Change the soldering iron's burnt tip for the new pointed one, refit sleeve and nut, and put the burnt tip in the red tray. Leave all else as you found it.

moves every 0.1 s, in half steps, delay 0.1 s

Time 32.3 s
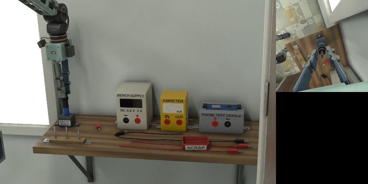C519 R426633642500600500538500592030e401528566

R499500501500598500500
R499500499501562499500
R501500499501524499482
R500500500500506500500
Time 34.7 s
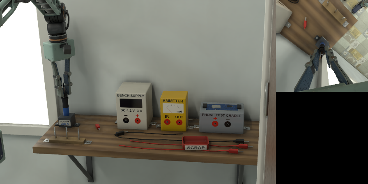C519 R426633642501600501436501423020e418529561

R500504497497394500500
R500504497499394499500
R500504497499392499500
R500504497497394500500
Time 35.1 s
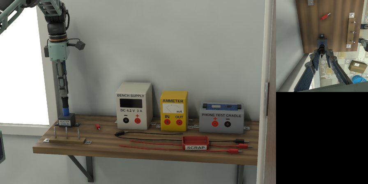C519 R426632642500600501511501401020e424532559

R500504497497392500500
R500504497499392499500
R500504497499400499500
R500506497497438500500
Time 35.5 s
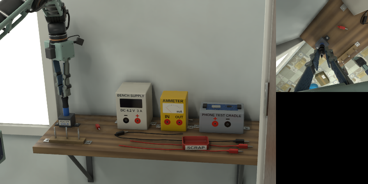C519 R426632642500600501579500439020e428534558

hold
R500506497499498499500
hold
hold
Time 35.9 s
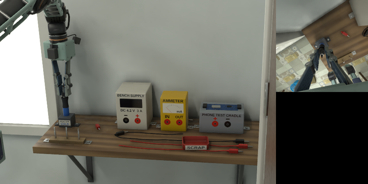C519 R426632642500600501589500455020e429535558

R500500500500500500500
hold
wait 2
R500502500500504500510
R499504499497512500500
